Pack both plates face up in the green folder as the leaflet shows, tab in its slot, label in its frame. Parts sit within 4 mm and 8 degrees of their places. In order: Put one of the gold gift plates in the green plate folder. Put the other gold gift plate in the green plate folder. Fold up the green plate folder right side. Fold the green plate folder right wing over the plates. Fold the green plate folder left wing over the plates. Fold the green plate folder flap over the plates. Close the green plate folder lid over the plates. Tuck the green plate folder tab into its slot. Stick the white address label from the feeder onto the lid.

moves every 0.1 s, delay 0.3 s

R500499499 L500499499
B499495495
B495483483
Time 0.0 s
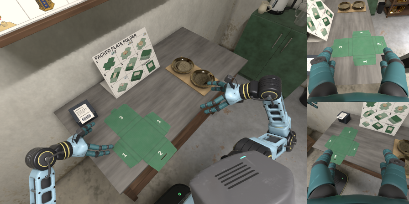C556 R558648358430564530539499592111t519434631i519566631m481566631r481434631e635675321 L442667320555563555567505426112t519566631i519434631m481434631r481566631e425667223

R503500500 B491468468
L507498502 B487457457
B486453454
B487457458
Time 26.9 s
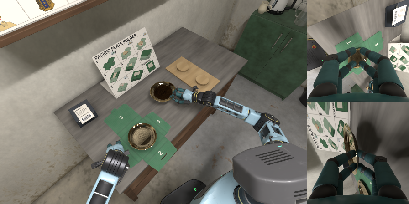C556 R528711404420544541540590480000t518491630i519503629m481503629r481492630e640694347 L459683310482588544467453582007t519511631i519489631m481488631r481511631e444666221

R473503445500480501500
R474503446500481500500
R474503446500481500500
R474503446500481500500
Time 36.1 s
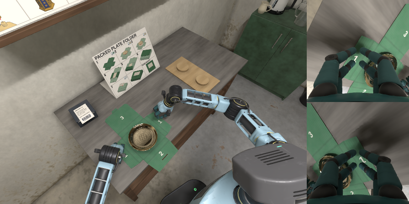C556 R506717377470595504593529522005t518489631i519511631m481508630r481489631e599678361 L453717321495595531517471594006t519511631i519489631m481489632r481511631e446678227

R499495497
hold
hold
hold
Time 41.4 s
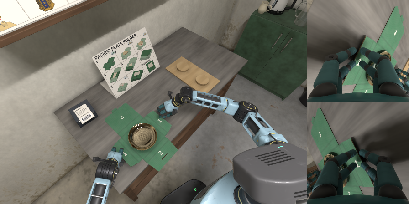C556 R510722380446584498582553523005t518489631i519511631m481515632r481489631e613684359 L451722319499584554519447582006t519511631i519489631m481488631r481511631e447668213

R495500494499501500500m500475489 L505499505500499499500
R493495493500502494500 L506495506494498500500
R491489492502503488500m500475488 L507490508487498501500
R489484490503503482500m500475488 L508485510481497502500m500520492
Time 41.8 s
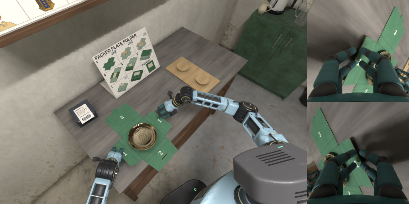C556 R510722380446584498582552523005t518489631i519511631m481513631r481489631e613684359 L451721319499584554519447582006t519511631i519489631m481489630r481511631e447668213

R487482488504504478500 L510483513478497502500
R484481486505504476500m500477489 L512481516476496503500m500517493
R484483487505504477500m500491497 L513482517477497503500m500512495
R491485491504503484500m500511506 L510484511484498503500m500497501r500498500
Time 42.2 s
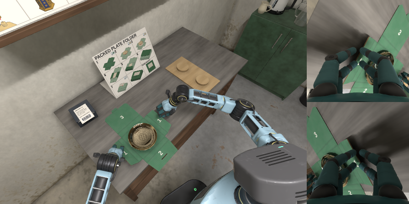C556 R509718379459591501589540523005t518489631i519511631m481509630r481489631e607681361 L452718320497591542519460590006t519511631i519489631m481493629r481511631e446674219

Rm500516507 L508489505491499502500m500488504
R501494496 Lm500487505
Rm500508503
R501499499m500504501 Lm500495502
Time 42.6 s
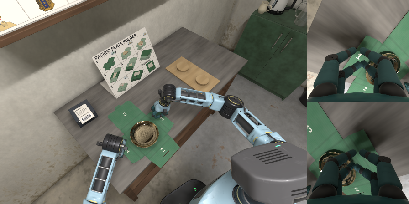C556 R505714376480598506596518521005t518489631i519511631m481500627r481486632e592673360 L455714324494598521517480597006t519511631i519489631m481501627r481514632e446681239

Lm500497501
hold
hold
R508502506499499506500 L505502504506501500500
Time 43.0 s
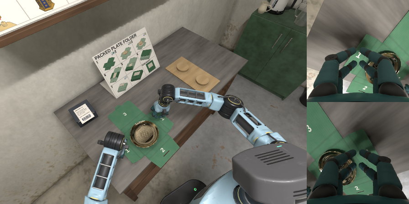C556 R505713375482598507596517521005t518489631i519511631m481510631r481489631e590672360 L456713324493598519517482597006t519511631i519489631m481490631r481511631e447682242

R517506514497499513500 L509506511513502499500
R525510522496499520500 L514510517520503498500
R530512524495499523500 L516511521524504497500
R528516522495499525500 L517512521525504496500
R524519519495498525500 L515513520524504496500
